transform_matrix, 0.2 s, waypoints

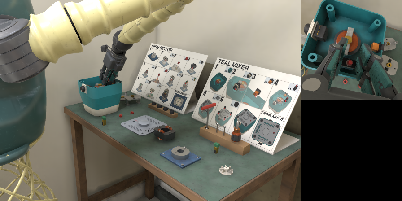R 570 188 975, -3 57 -82, 100 1 -3, 27. Camera -145 -1010 1383, 59 73 -35, 78 -63 0
matrix: 0.010 1.000 -0.027 0.570 0.820 0.007 0.573 0.188 0.573 -0.028 -0.819 0.975; gripper: 0.027

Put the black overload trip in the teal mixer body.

matrix: 0.006 1.000 -0.023 0.571 0.813 0.008 0.582 0.188 0.582 -0.022 -0.813 0.973; gripper: 0.018
